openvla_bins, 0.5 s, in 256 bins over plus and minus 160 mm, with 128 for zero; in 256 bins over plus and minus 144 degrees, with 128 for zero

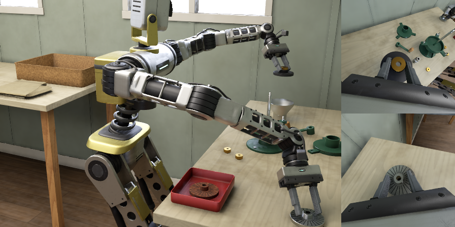R 372 263 1085, 10 90 -43, -99 4 -15, 46. L 507 -203 1797, 28 88 -38, -91 13 -38, 37. Base. Camera 1425, 0 -95 -32

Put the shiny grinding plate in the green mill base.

128 128 128 128 128 128 29 128 128 128 128 128 128 60 128 128 128
